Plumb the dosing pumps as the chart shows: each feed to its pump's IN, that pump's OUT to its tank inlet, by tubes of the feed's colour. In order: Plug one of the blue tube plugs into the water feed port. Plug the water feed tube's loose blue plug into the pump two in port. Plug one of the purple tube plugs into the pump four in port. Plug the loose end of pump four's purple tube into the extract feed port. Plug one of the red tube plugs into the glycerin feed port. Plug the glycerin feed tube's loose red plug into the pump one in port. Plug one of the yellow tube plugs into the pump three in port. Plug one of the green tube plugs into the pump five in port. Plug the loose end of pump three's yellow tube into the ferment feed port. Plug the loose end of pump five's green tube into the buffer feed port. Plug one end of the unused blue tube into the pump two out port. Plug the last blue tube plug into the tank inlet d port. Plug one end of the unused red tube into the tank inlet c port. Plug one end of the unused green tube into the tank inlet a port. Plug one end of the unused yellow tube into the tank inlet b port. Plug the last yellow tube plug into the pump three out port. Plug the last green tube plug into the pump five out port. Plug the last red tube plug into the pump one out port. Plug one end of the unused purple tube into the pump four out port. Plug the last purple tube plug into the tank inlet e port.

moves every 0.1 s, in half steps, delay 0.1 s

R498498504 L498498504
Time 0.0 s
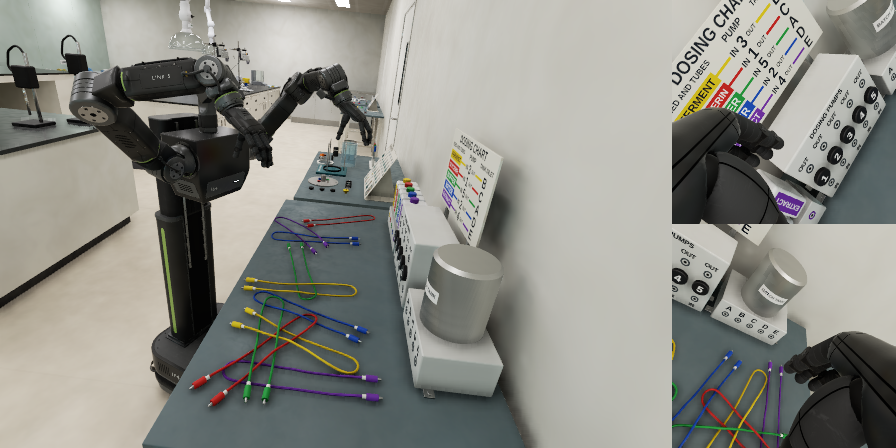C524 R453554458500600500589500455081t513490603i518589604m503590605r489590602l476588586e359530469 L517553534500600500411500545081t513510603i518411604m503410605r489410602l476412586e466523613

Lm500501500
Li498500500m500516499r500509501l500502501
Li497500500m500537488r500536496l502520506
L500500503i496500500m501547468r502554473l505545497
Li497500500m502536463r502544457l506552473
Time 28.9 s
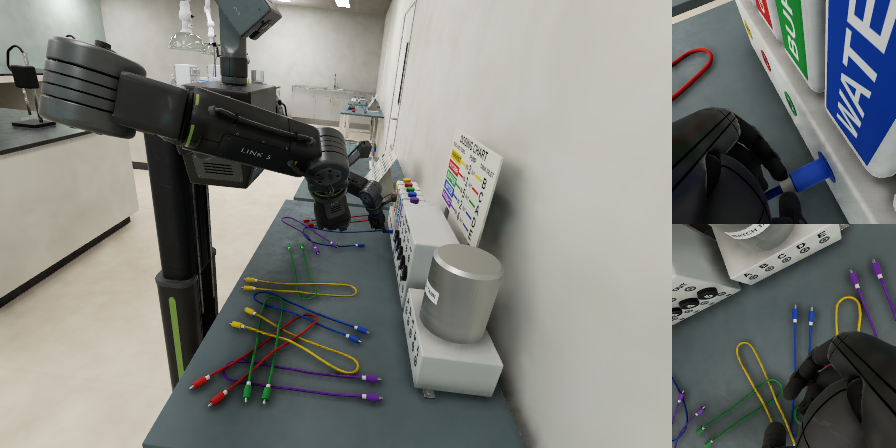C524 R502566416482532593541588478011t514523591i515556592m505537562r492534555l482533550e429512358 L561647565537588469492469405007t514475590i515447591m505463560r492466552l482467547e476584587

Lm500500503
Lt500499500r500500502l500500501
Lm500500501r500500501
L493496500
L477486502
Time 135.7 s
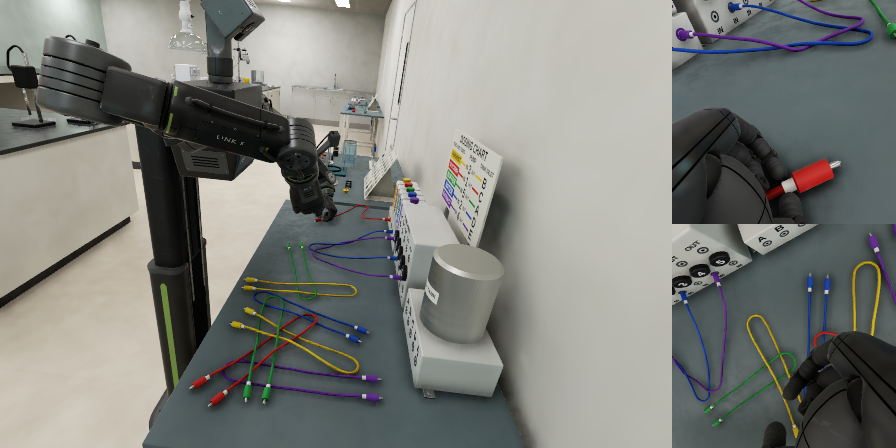C524 R489566432482532593542588478011t514523591i515556592m505537562r492534555l482533550e417513374 L497657603465589471435500576006t515474590i515447591m505463562r492466555l482467549e452565620

Lt500499500i500502500
Lt500496498i500505498m500500499r500500498l500499499
L497500500t499497501i500504501m500500501r500500501l501500500
Lt499497501i500504501r500500501
Lt500498501i500503501l500500501
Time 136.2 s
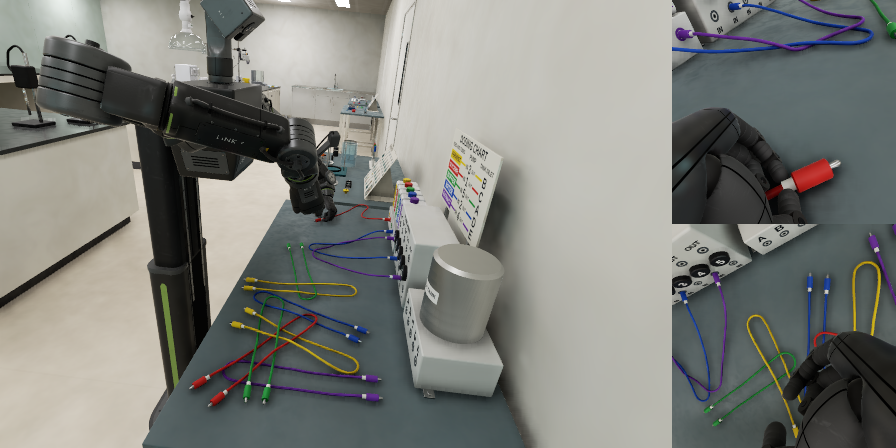C524 R489566432482532593541588478011t514523591i515556592m505537562r492534555l482533550e417513374 L497657603465589471435500576000t515471590i515452591m505464562r492466555l482467549e452565620

Lt500497500i501504500
Lt500497500i501505500
Lt500496501
Lt500500499i500501500
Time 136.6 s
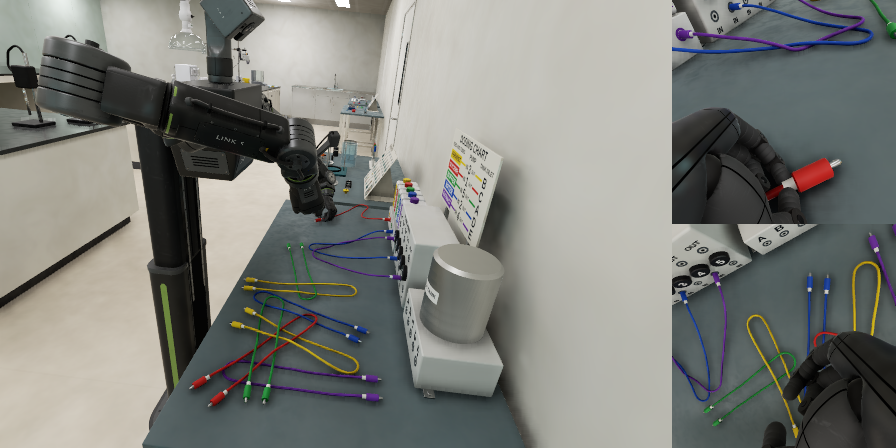C524 R489566432482532593542588478011t514523591i515556592m505537562r492534555l482533550e417513374 L497657603465589471435500576000t515470591i516454592m505464563r492466556l482467550e452565620

Lt501494497i501506496m500500499r500500499l500500499
Lt501490494i502511493m500500497r500500497l501500498
Lt501487493i502512492
Lm500500497l501500498
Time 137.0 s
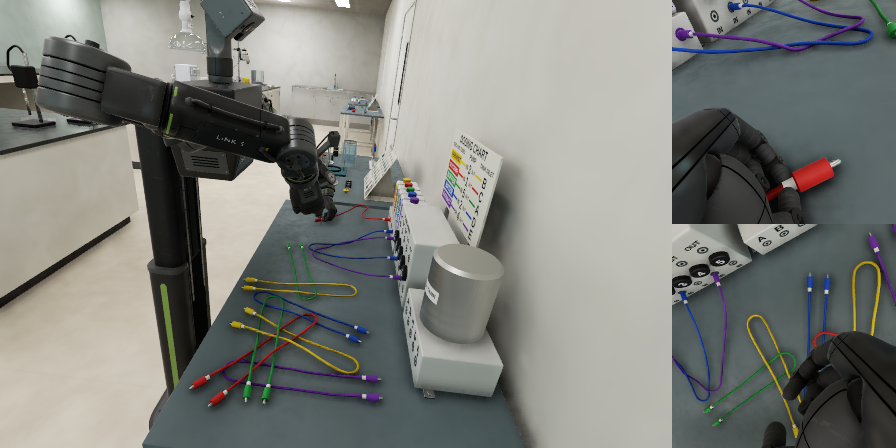C524 R489566432482532593541588478011t514523591i515556592m505537562r492534555l482533550e417513374 L497657603465589471435500576000t515469590i516455592m505463561r492466554l482467549e452565620

Lm500500497r500500498l501500498
Lr500500498e494508499
Lm500500497r500500498l500500498
Lt501489495i502511494r500500498l500500498
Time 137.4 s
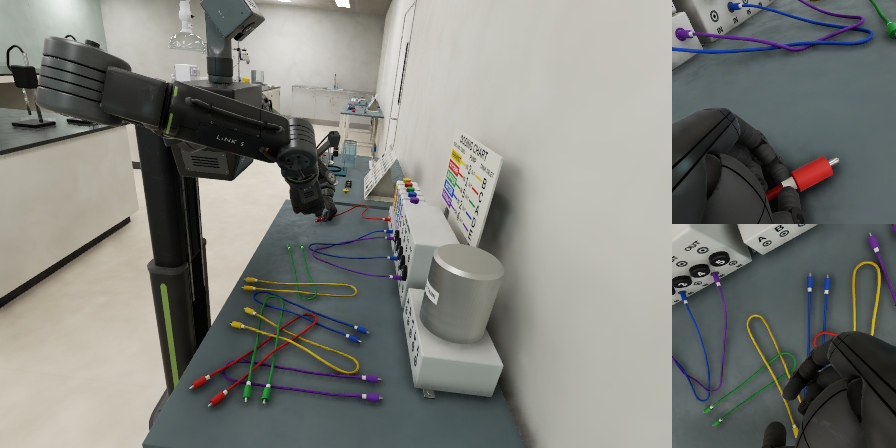C524 R489566432482532593541588478011t514523591i515556592m505537562r492534555l482533550e417513374 L497657603465589471435500576000t515469590i516455592m505463557r492466552l483467547e452565620

L498492501t501490495i502510494m500500497r500500498
L498484501t500494498i501507497r500500498l500500498
L498470501i501506497m500500498r500500498
L499460498m500499498r500499498l500499499
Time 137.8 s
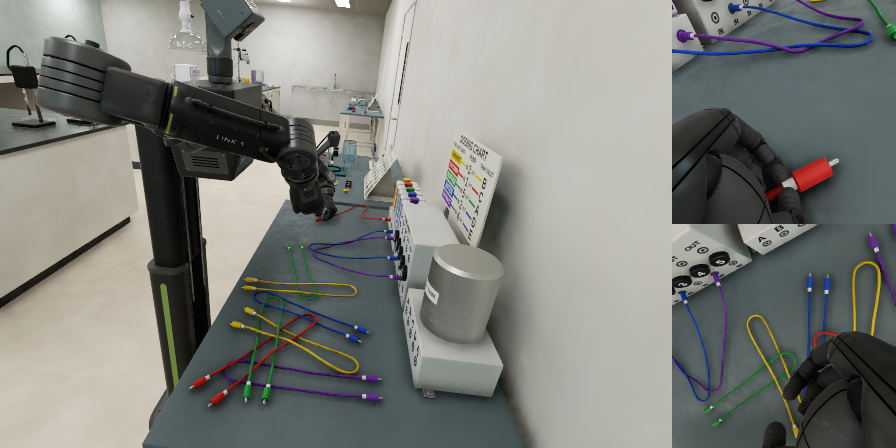C524 R489566432482532593541588478011t514523591i515556592m505537562r492534555l482533550e417513374 L497656603465589471435500576000t515469591i516455592m505463554r492467549l482467544e451565620

L499450498l500499499
L499446498
L497460500r499499499l500499499
L497478500
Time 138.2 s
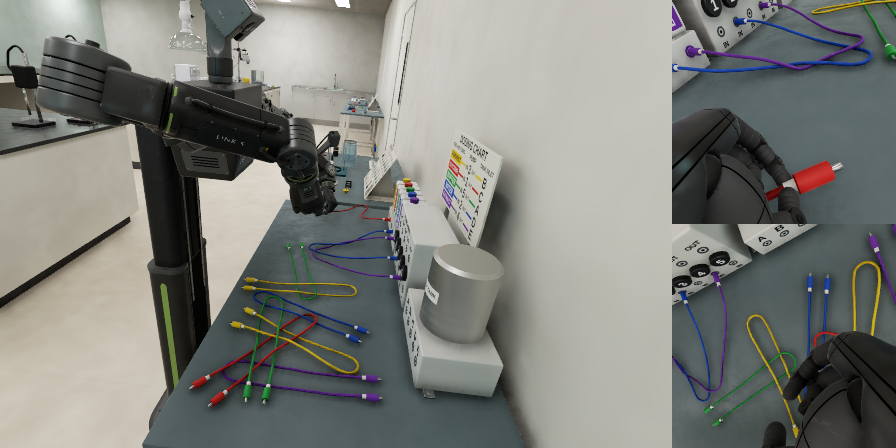C524 R489566432482532593542588478011t514523591i515556592m505537562r492534555l482533550e417513374 L497648603466589471435500576000t515469591i516455592m505462553r492466548l482466543e449559623

hold
Lr500499499
hold
Lr500499500
L499486496
L504464488
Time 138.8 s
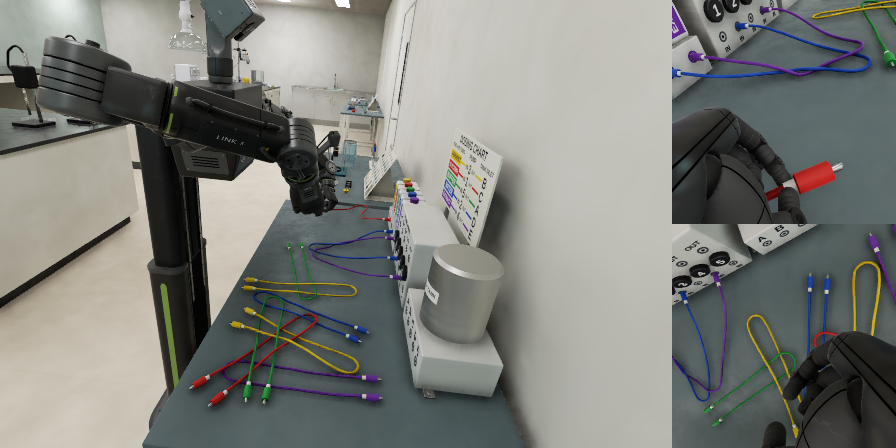C524 R489566432482532593541588478011t514523591i515556592m505537562r492534555l482533550e417513374 L497646603465589471435500576000t515469591i516455592m505462553r491464547l482465543e448557624

L513448476501492502500
L518446463505478504500
L525456453509464509500i501507496
L526466447510456510500t501492496i502508495
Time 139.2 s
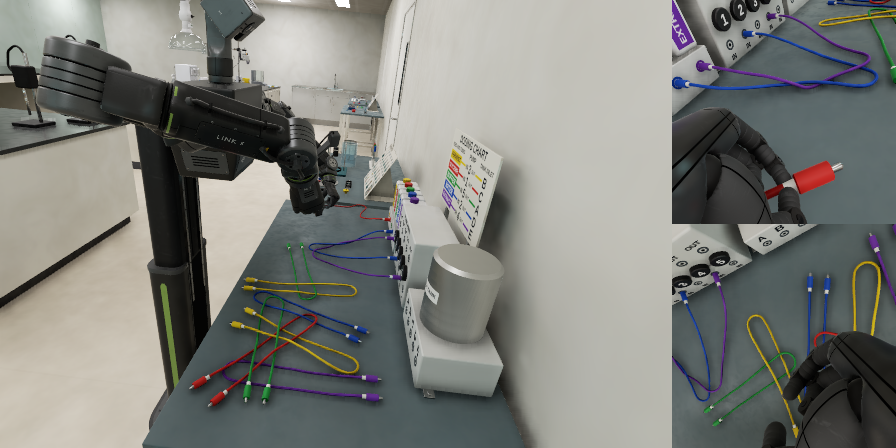C524 R489566432482532593541588478011t514523591i515556592m505537562r492534555l482533550e417513374 L499639600466589471432498573000t515469591i516455592m505462553r491464547l482465543e446551626

L526476447508454511500t501491495
L526482447508454511500t501490495i502510494
L526488447506454513500t501489494i500511493
L524490448506454513500t501488493i500512492
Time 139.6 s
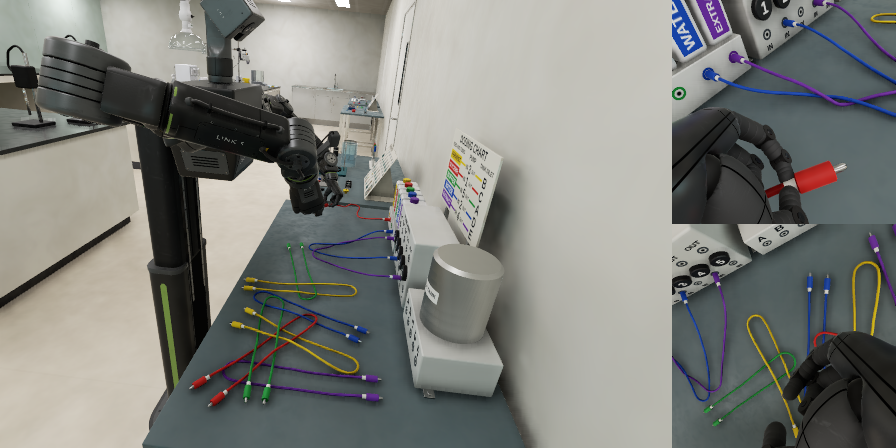C524 R489566432482532593541588478011t514523591i515556592m505537562r492534555l482533550e417513374 L504635591468589467416489553000t516469590i518455592m505462553r491464547l482465543e444546627

L523492449505454514500
L524494451505454514500
L526494450505454514500
L526496450503454515500
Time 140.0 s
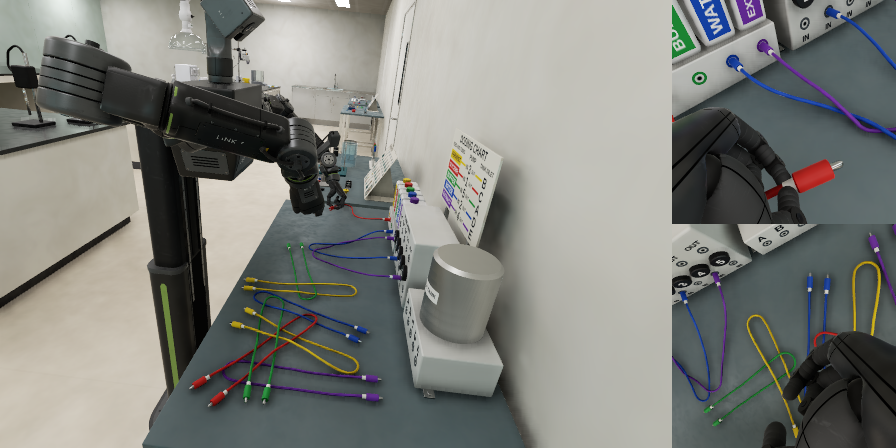C524 R489566432482532593541588478011t514523591i515556592m505537562r492534555l482533550e417513374 L508634582470587462406480528000t515469590i516455592m505462553r491464547l482465543e445546627

L524496451502452513500
L524498454500452514500
L524498454500452514500
L525498455500452514500
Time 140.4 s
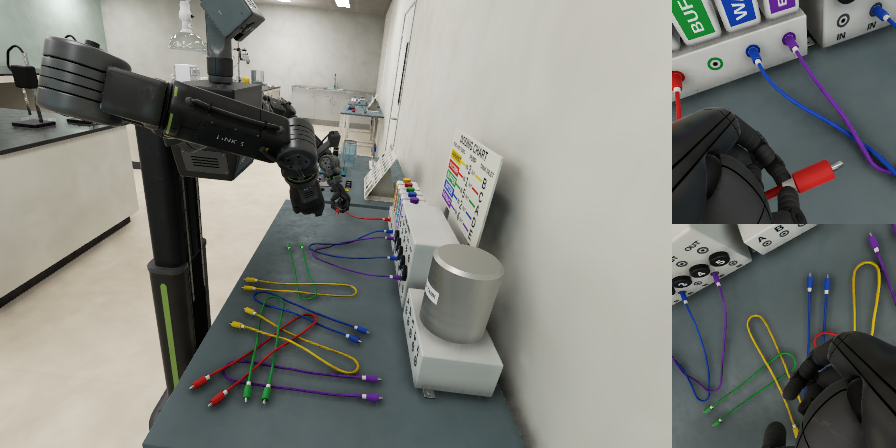C524 R489566432482532593541588478011t514523591i515556592m505537562r492534555l482533550e417513374 L513633574473586456404471502000t515469590i516455592m505462553r491464547l482465543e448549626

L524498454498454514500
L522500455498454514500
L522500455496454515500
L522502455495452513500e532536480
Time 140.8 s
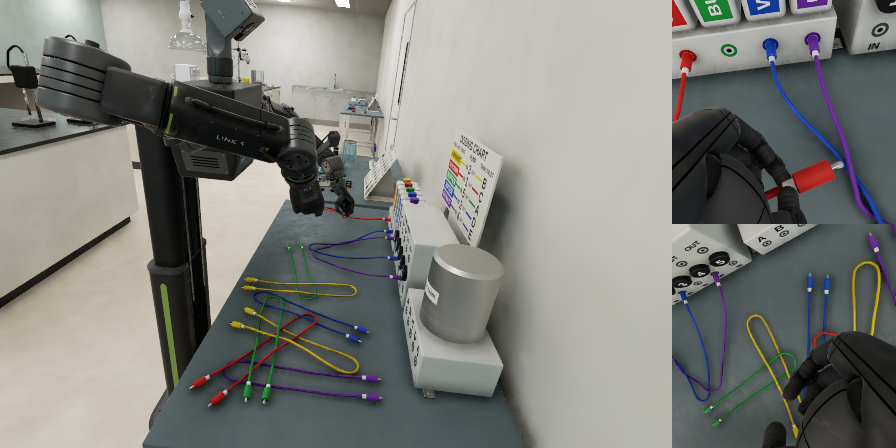C524 R489566432482532593541588478011t514523591i515556592m505537562r492534555l482533550e417513374 L517633565479583449410462476000t515469590i516455592m505462553r491464547l482465543e452555624

L522502455495452513500e534534478
L522500452492454513500
L522500452492454513500
L524502454491454511500
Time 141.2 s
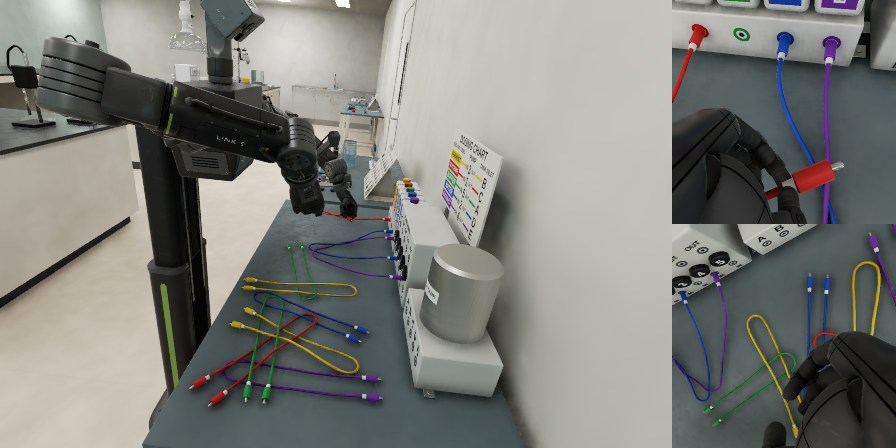C524 R489566432482532593541588478011t514523591i515556592m505537562r492534555l482533550e416513374 L522633557487580441424454454000t515469590i516455592m505462553r491464547l482465543e457561620

L524504454491454511500
L524504454491454511500
L525504453488454511500
L525506453487454509500
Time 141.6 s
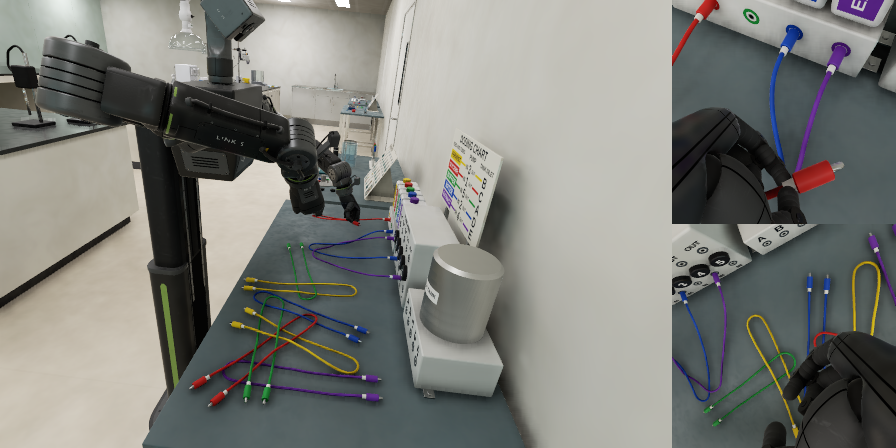C524 R489566432482532593541588478011t514523591i515556592m505537562r492534555l482533550e416513374 L527634549498576435442446439000t515469590i516455592m505462553r491464547l482465543e462568615

L527508451487454509500
L530510452487454506500
L531514451487456506500
L534518451486454505500e530540449
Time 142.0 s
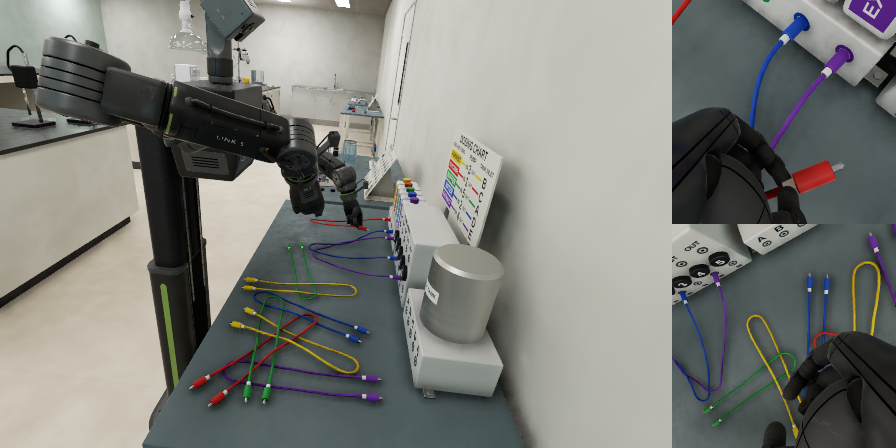C524 R489566432482532593541588478011t514523591i515556592m505537562r492534555l482533550e416513374 L532635540513571431464438430000t515469590i516455592m505462553r491464547l482465543e467575608

L538522451485454506500
L545528453485454503500
L550534457487462502500
L552542466491474501500
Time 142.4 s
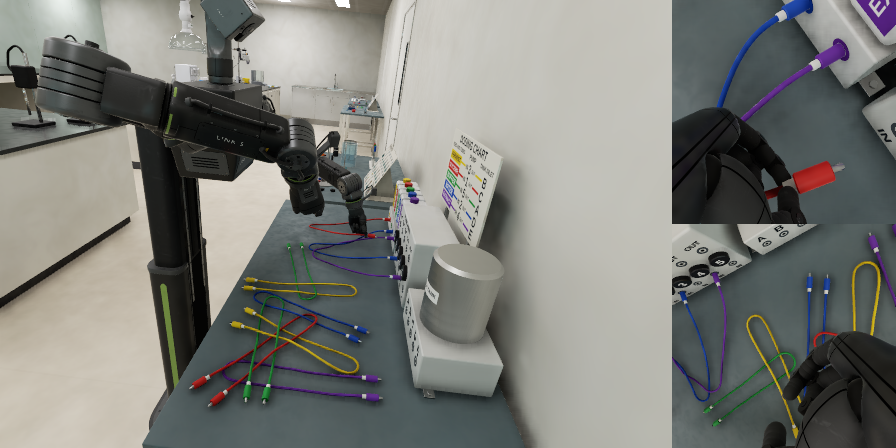C524 R489566432482532593541588478011t514523591i515556592m505537562r492534555l482533550e416513374 L540639532529566430485431429000t515469590i516455592m505462553r491464547l482465543e472582599

L546540475496484501500
L537534486
L524522495
L512512499
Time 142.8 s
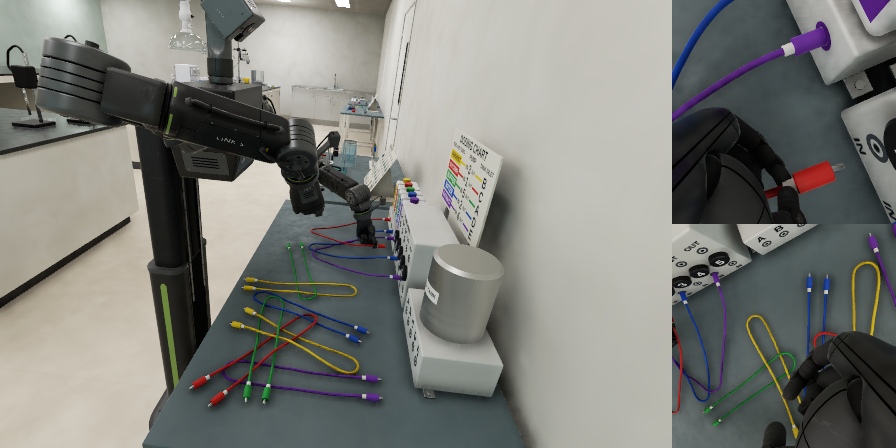C524 R489566432482532593541588478011t514523591i515556592m505537562r492534555l482533550e416513374 L548646527537563432495428430000t515469590i516455592m505462553r491464547l482465543e476587589

Lt501490495i502510494
Lt500493497i501507496
Lt500495498i501506497
hold
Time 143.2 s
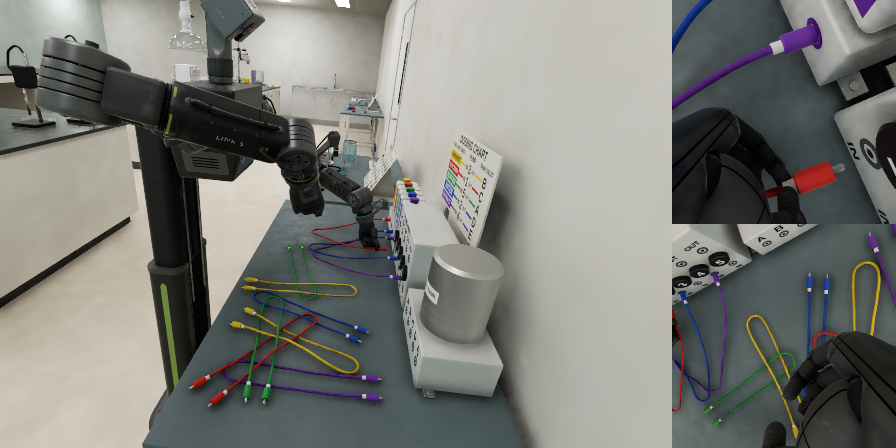C524 R489566432482532593542588478011t514523591i515556592m505537562r492534555l482533550e416513374 L550647527538563432495429430000t515469590i516455592m505462553r491464547l482465543e476588588

hold
Lt501494497
L501498502
L511500502
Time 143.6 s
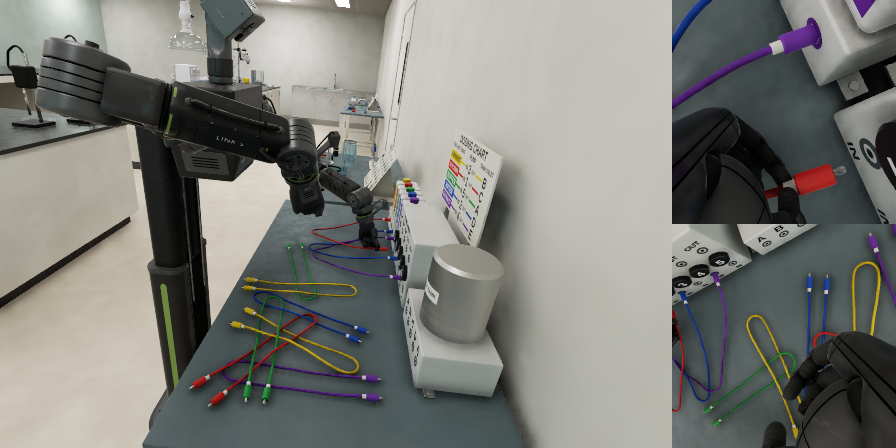C524 R489566432482532593541588478011t514523591i515556592m505537562r492534555l482533550e416513374 L550647526538563432495429430000t515469591i516455592m505462553r491464547l482465543e476588587

L518500502497500500500
L523500501
L522498499499500498500
L520498500500498497500
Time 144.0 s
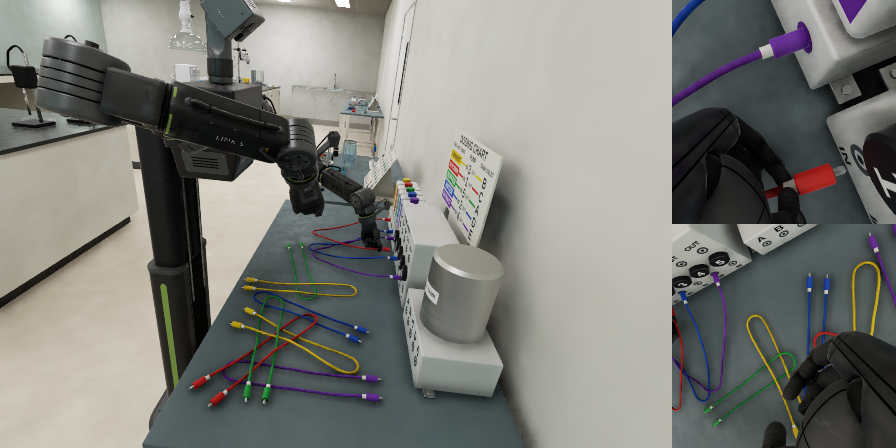C524 R489566432482532593542588478011t514523591i515556592m505537562r492534555l482533550e416513374 L553648526538563432495428431000t515469591i516455592m505462553r491464547l482465543e478588586

L518496497499496496500
L517494496499494496500
L513492494499496496500
Lt501493497i502507496
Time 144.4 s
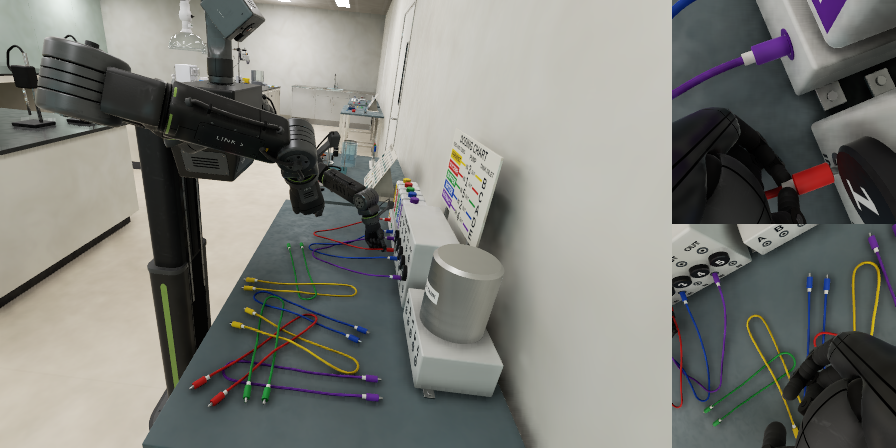C524 R489566432482532593542588478011t514523591i515556592m505537562r492534555l482533550e416513374 L556647526540562432495428431000t514469590i516455592m505462553r491464547l482465543e479588584

L510496497500498497500t501492496i502509495
Lt501491495i502510494
Lt501490495i501511494
Lt502489494i503512493
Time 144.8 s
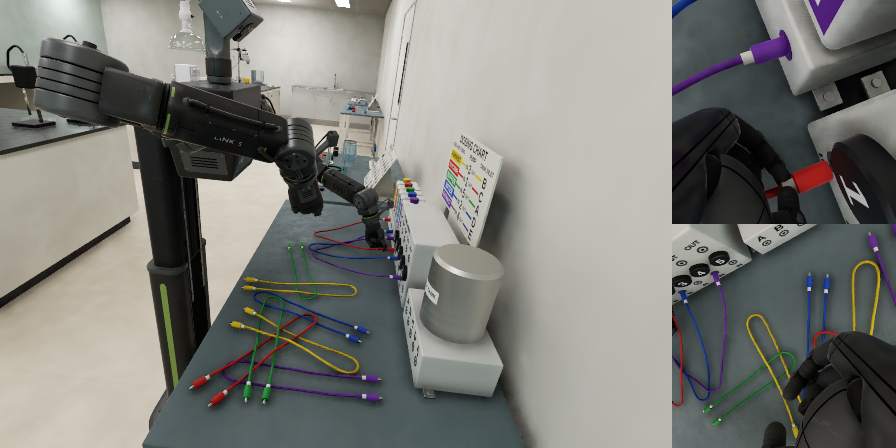C524 R489565432482532593542588478011t514523591i515556592m505537562r492534555l482533550e417513374 L557647526542561433495428431000t515468590i516455592m505462553r491464547l482465543e479588583

Lt502488494
L510498500
L514498500
L519498499
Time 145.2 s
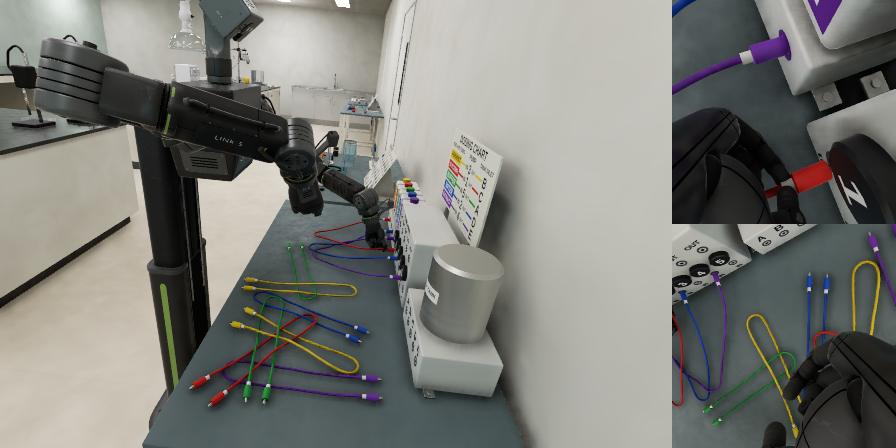C524 R489565432482532593542588478011t514523591i515556592m505537562r492534555l482533550e417513374 L557647525542562433495428431000t515468590i516455592m505462553r491464547l482465543e479588583

L526498499
L528498497
L530498498
hold
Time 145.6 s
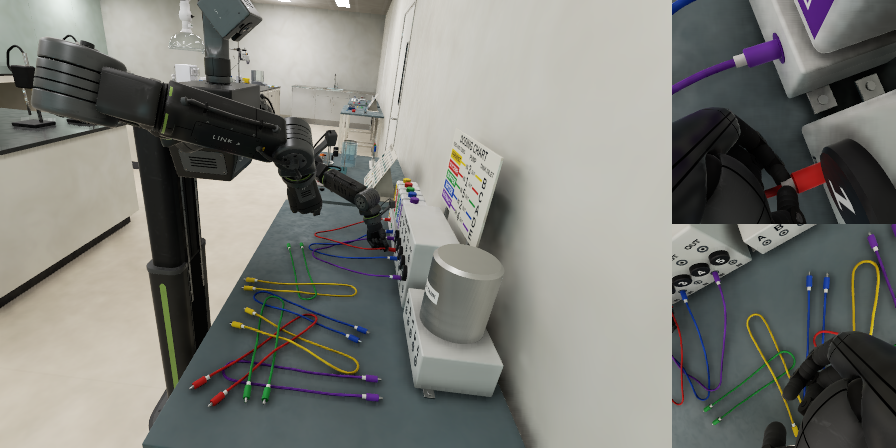C524 R488565432482532593542588478011t514523591i515556592m505537562r492534555l482533550e417513374 L558647525542562433495428431000t515468590i516455592m505462553r491464547l482465543e480588582

hold
hold
hold
R516516513500498500500 L513498501e507490500
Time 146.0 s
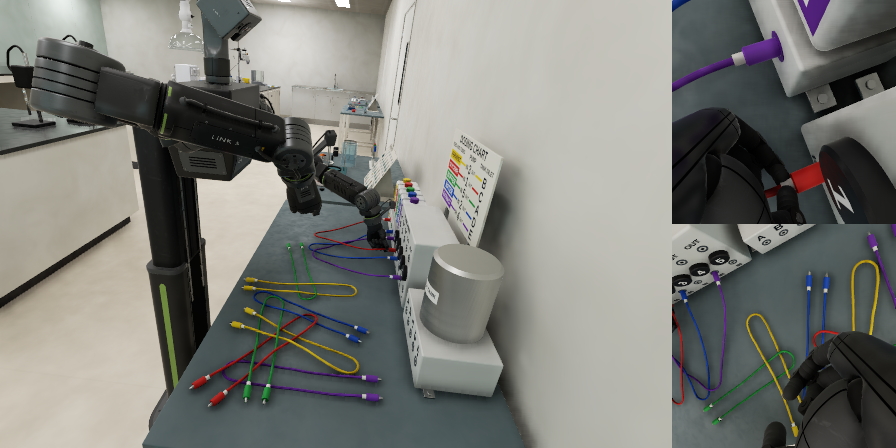C524 R488565432482532593542588478011t514523591i515556592m505537562r492534555l482533550e417513374 L558647525542562433495428431000t515468590i516455591m505462553r491464547l482465543e481588581

R523532525498492497500 L506498501e502492506
R528546536495480493500 L500498500
R525552541492468489500 L497500500
R519550540491462484500 Lt501493496i502507495m500500502r500500501l500500501
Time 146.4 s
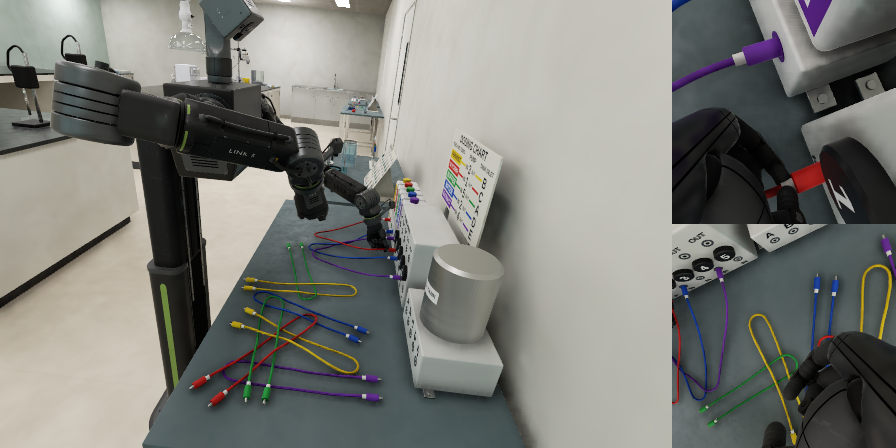C524 R491571436476534591545587480011t514523591i515556592m505537562r492534555l482533550e421518372 L558647525542561433495428431000t515468590i516455592m505462553r491464547l482465543e480587582

R515548538490460483500 L497498500t500502499i500497498m500501503r500501503l501501504
R511546536490460480500e551656510 L496498501t500508501i499490500m500501508r500502507l501503505
R511546536490460480500e553620519 L494496502t499509501i497489501m500500506l501502506
R508546539490460480500e551578520 L476486505t500508501i498492501m500500505l500501505
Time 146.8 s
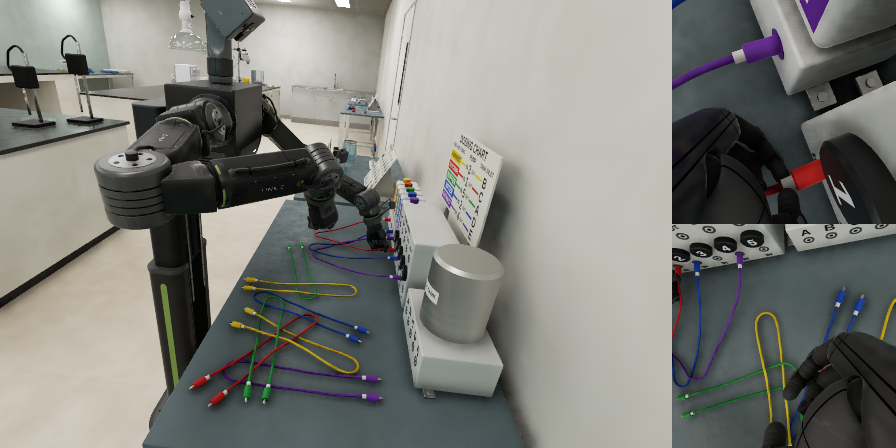C524 R494580441459542581558581488011t514523591i515556592m505537562r492534555l482533550e431546370 L558647525542561433495428431003t515472590i516449591m505464558r492466552l482467547e480588583

R505544541492458479500e548558520 L455470510500502500500t500503500i499497500m500500503r500500502
R501542539493458480500e544542517 L431448517497508500500r500500502
R498542536495458479500e542532517 L415430522493514497500
R497542534497458478500e535524514 L410414529492522496500
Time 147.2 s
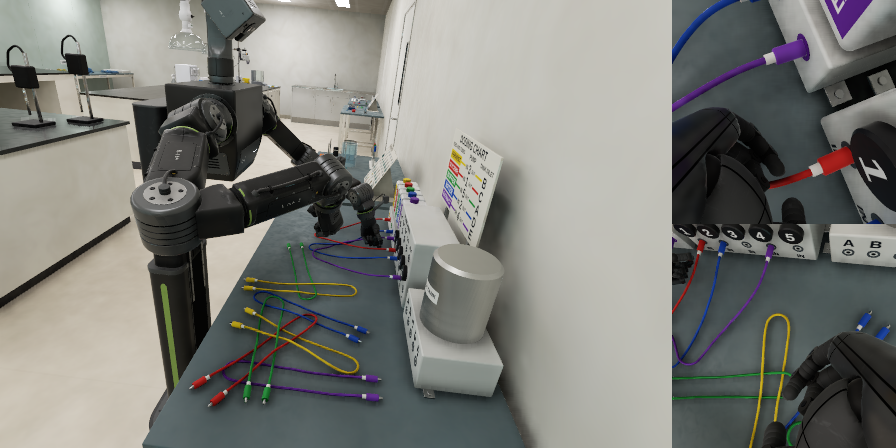C524 R495588447446551567568573500011t514523591i515556592m505537562r492534555l482533550e439557374 L550641526541561432493428431011t515477590i514444592m505464562r492466555l482468551e477587588

R496542532497458478500e535518514 L413406533489530495500l500500499
R493542532498460480500e532516514 L418402536487534495500
R490542531499460478500e525514511 L422400538485538496500
R488540531501460477500e524512513 L427396539485540496500
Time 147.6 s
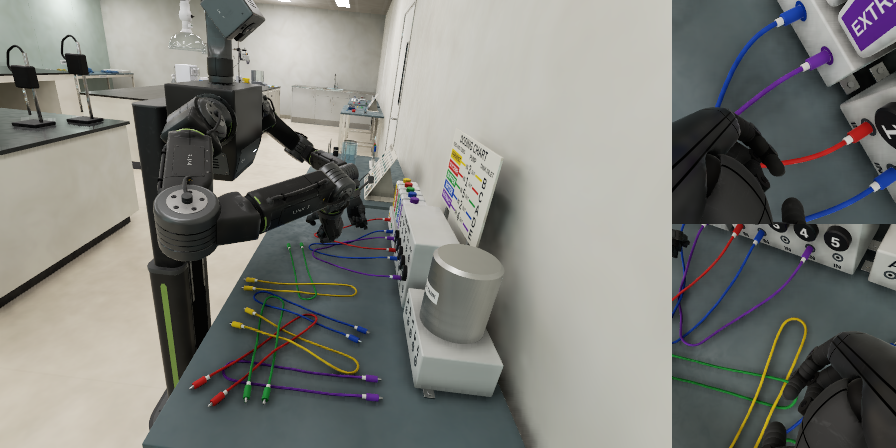C524 R494596452438559552575564518011t514523591i515556592m505537562r492534555l482533550e445561376 L535625532531555423480424438011t515477590i514444592m505464562r492466556l482468550e468579605

R485540530501458477500e523510511 L431394542484542499500
R482540530502458479500e521514512 L433392543484542499500
R481540528502460479500 L434392542483542500500
R478538528505460479500 L437392542483542500500
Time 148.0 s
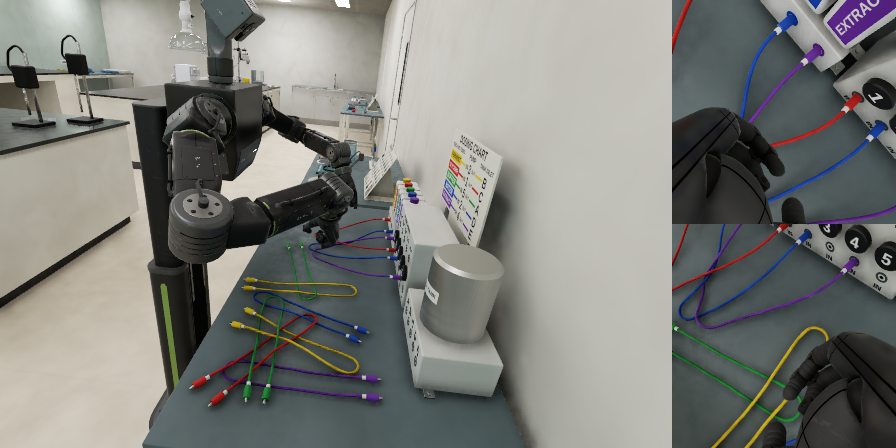C524 R491603457435567536576554537011t514523591i515556592m505537562r492534555l482533550e449563378 L523608539512548413466420451011t515477590i514444592m505464562r492466556l482468550e459563618

R475540527507460478500 L437392542482542503500
R473540527508458480500 L437390542483542504500
R473540527509458479500 L437390542485540506500
R470540526509460479500 L437390542485538506500
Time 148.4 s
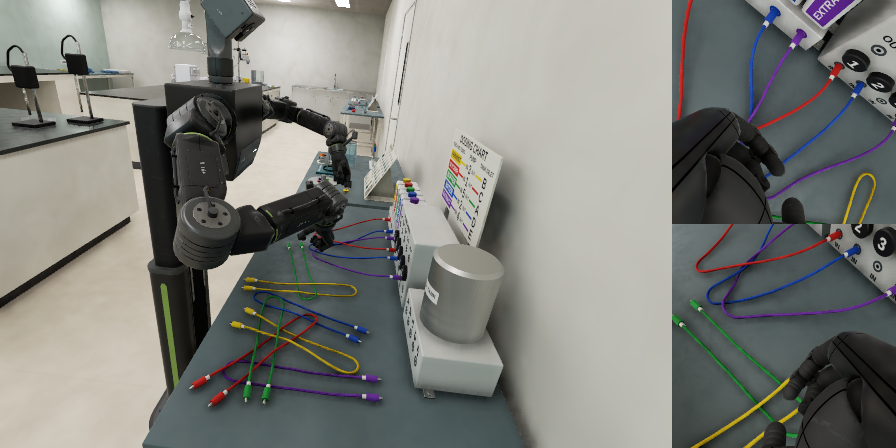C524 R488610461436573523570543557011t514523591i515556592m505537562r492534555l482533550e450567380 L512589546490540409458416467011t515477590i514444592m505464562r492466556l482468550e449546626

R469540525510460480500 L439392541487534506500
R466540524510460480500 L444402535489530505500
R464540526512460482500 L454418528491522504500
R461542525514460482500 L466440522494514502500
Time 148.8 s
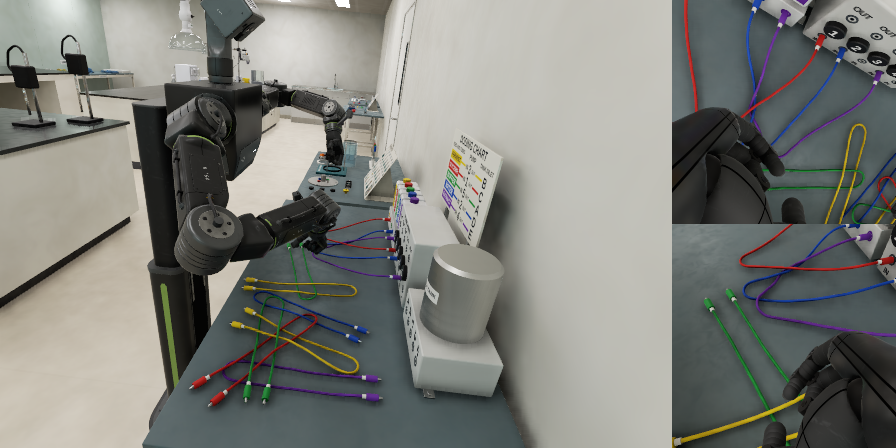C524 R482618466441580513558531575011t514523591i515556592m505537562r492534555l482533550e450572383 L501572552472534410456413480011t515477590i514444592m505464562r492466556l482468550e440531628

R461544525514460482500 L476458515
R459546525516458484500 L484476509498504501500
R456546524518458484500
R453548524518460484500
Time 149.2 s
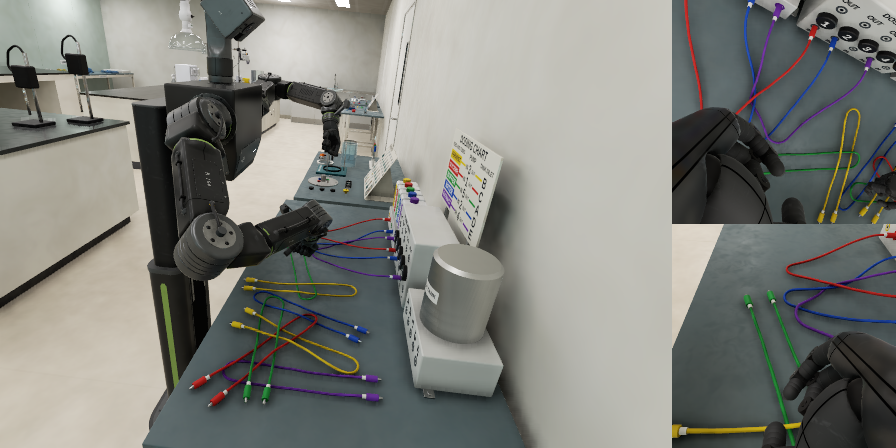C524 R476626470447584506540519590011t514523591i515556592m505537562r492534555l482533550e449576385 L497565555468532411456412484011t515477590i514444592m505464562r492466556l482468550e435525628

R450552523520460486500
R445558522518460487500
R443562523519462489500
R445562519514472492500
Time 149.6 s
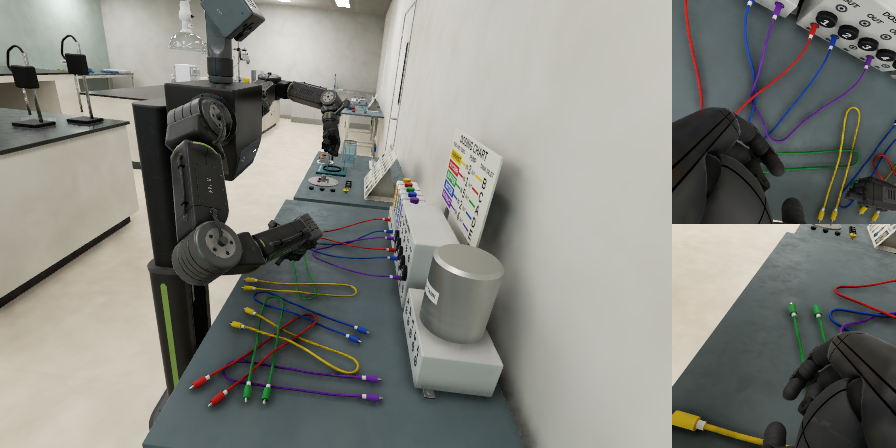C524 R468635474452588503518506598011t514523591i515556592m505537562r492534555l482533550e447581388 L497565555468532411456412484011t515477590i514444592m505464562r492466556l482468550e434525628

R450560516511482495500
R461550508
R472538505502496499500
R484522502
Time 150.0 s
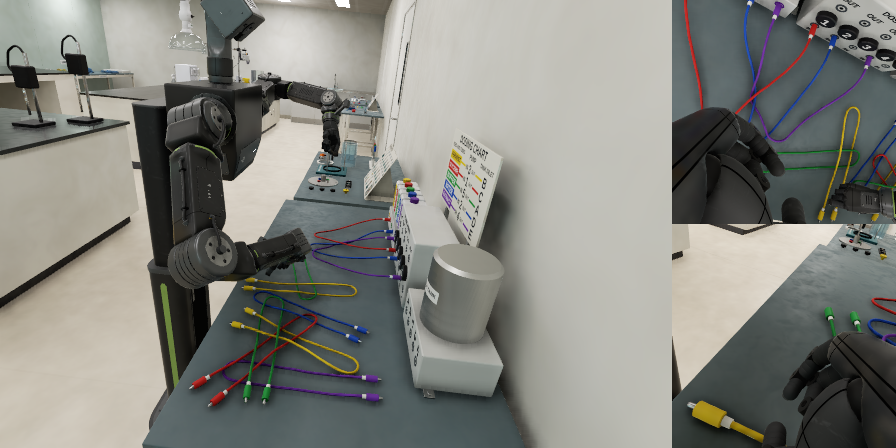C524 R460645477454589504508500600011t514523591i515556592m505537562r492534555l482533550e444586391 L497565555468532411456412484011t515477590i514444592m505464562r492466556l482468550e434525628

hold
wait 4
R499500498
R499500496
hold
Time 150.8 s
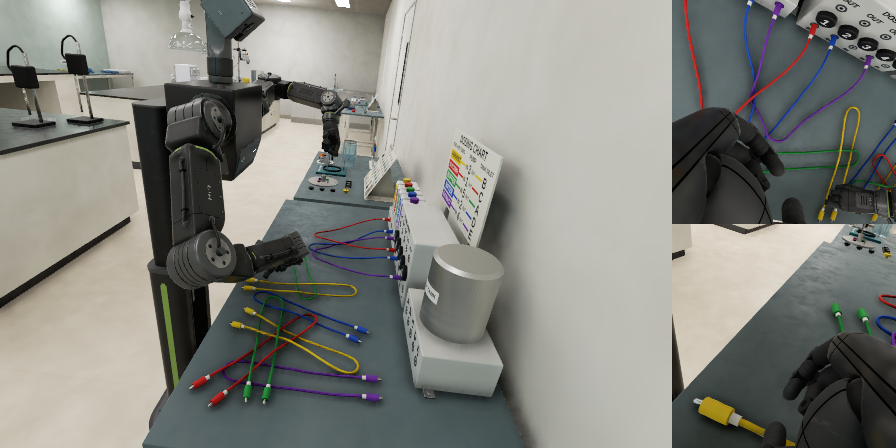C524 R459647477454589503507500600011t514523591i515556592m505537562r492534555l482533550e443587391 L497565555468532411456412484011t515477590i514444592m505464562r492466556l482468550e434525628

hold
R499500498
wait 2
R488506501
R477514502
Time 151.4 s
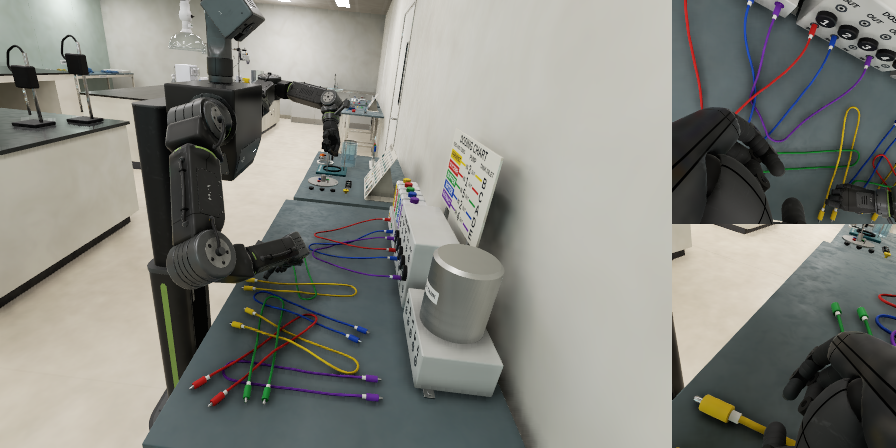C524 R459647476454589503507500600011t514523591i515556592m505537562r492534555l482533550e443587391 L497565555468532411456412484011t515477590i514444592m505464562r492466556l482468550e434525628

R468522503500498500500
R462526502
R465528503
R470528502
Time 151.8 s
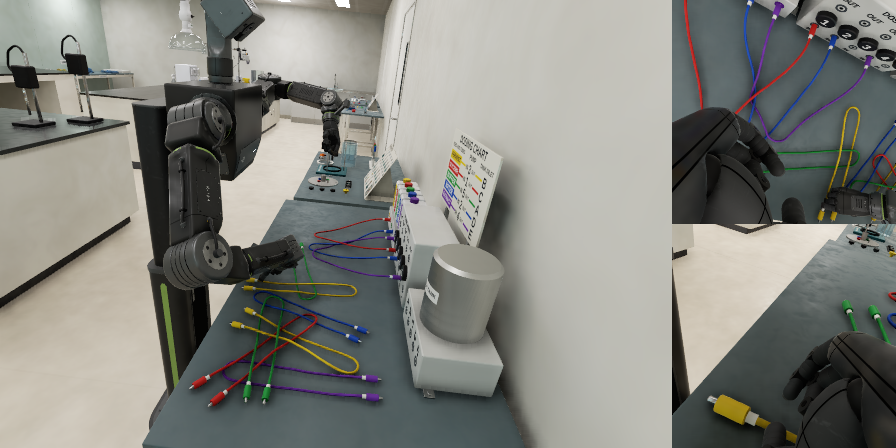C524 R455651477454589503507500600011t514523591i515556592m505537562r492534555l482533550e441588392 L497565555468532411456412484011t515477590i514444592m505464562r492466556l482468550e434525628

R481526501 L499498498
R490526500t500502500i500497500
R497520500t500503499i500497499
R499514498t500502500i500498500
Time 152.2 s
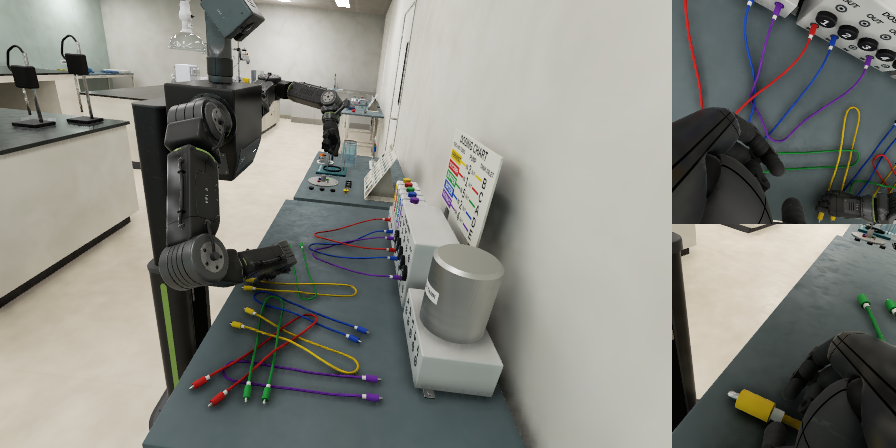C524 R451655477454589503507500600010t515523591i515556592m505537562r492534555l482533550e439589393 L498565555468532411456412484011t515477590i514444592m505464562r492466556l482468550e435526628

R499508498t500503499i500497499
Rt500507497i501493497m500500497r500500498l500500498
Rt500499500i500499500m501500500r499500500l500499500
Rt500503499i500496499m500500499r500500499l500500499
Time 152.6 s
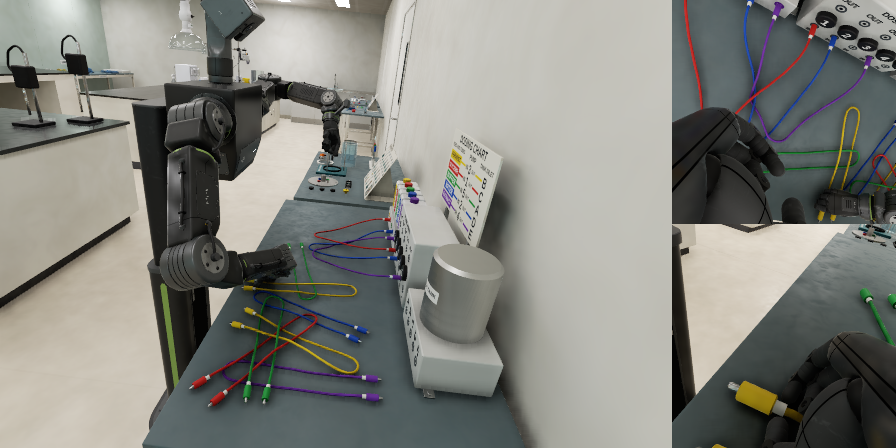C524 R451657477454589503507500600004t515527589i515552590m505537562r492534555l482533549e439590393 L498565555468532411456412484011t515477590i514444592m505464562r492466556l482468550e435525628

Rt501506498i501493498m500500498r500500498l501500498
hold
Rt501506498i501494498m500500497r500500498
Rt500502500i500498500m500500497r500500498l500500498
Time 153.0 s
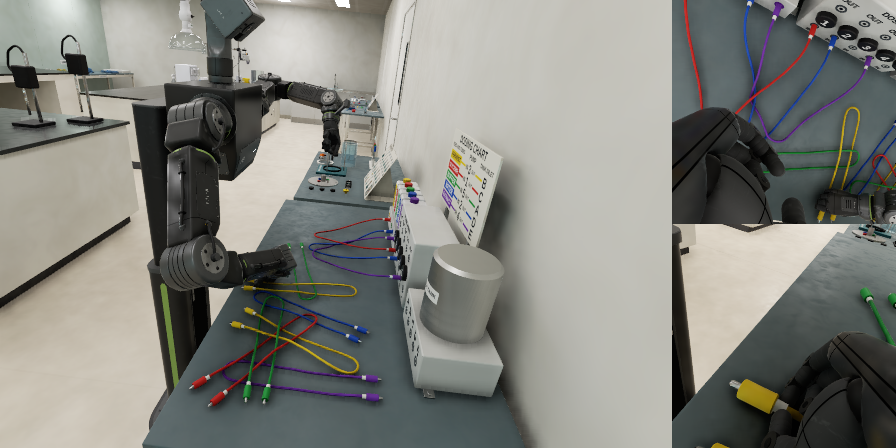C524 R451657477454589503507500600000t515532588i516546589m505537559r492534553l482533547e439590393 L498565555468532411456412484011t515477590i514444592m505464562r492466556l482468550e435526628

Rr500500498
Rt500503500i500497500m500500497r500500498l500500498
Rr500500498l500501498
Ri501496499m500500498r500500498
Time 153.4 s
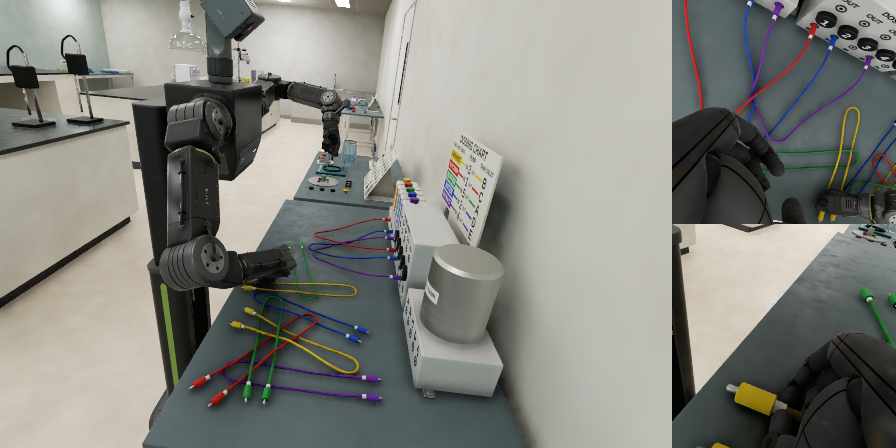C524 R451657477454589503507500600000t515532589i516546590m505537556r492533551l482533545e439590393 L498565555468532411456412484011t515477590i514444592m505464562r492466556l482468550e435525628

Rt501504498m500501498r500501498l500501498
R497498500
R497490500r500501499l500501499
R497478500i500496498r500501499
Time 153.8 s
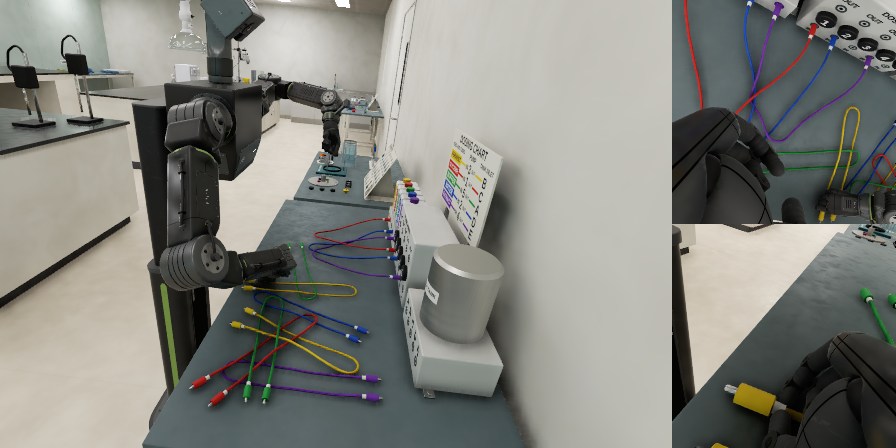C524 R451657477454589503507500600000t515532589i516546591m505537553r492534548l482534543e439590393 L498565555468532411456412484011t515477590i514444592m505464562r492466556l482468550e435525628

R499466498
R499456498
R499446498r499501499
R497452500
